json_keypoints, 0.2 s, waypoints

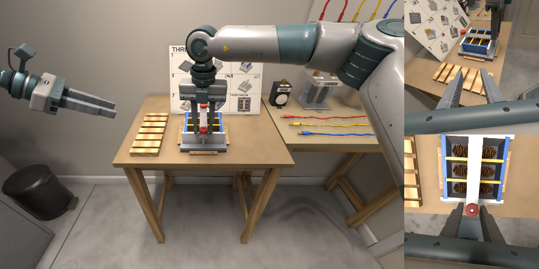R 588 -1 100, 0 0 -100, -10 -100 1, 37. L 589 281 177, 35 -74 -57, -90 -43 0, 40. Base. Head 0 40. Camera 140 2 458, 76 0 -65, 0 -100 0
{"right": {"points": [589.0, -0.9, 220.3, 591.1, 26.9, 100.1, 585.6, -29.8, 100.4]}, "left": {"points": [546.5, 370.1, 245.4, 561.7, 268.3, 176.7, 615.9, 293.9, 176.9]}, "base": [0.0, 0.0, 0.000], "head": [0.001, 0.699]}

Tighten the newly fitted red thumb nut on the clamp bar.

{"right": {"points": [589.1, -1.6, 220.2, 573.0, 22.3, 100.3, 604.0, -25.5, 100.2]}, "left": {"points": [546.7, 370.1, 245.4, 561.8, 268.4, 176.7, 616.0, 294.0, 176.8]}, "base": [0.1, -0.1, 0.000], "head": [0.000, 0.700]}
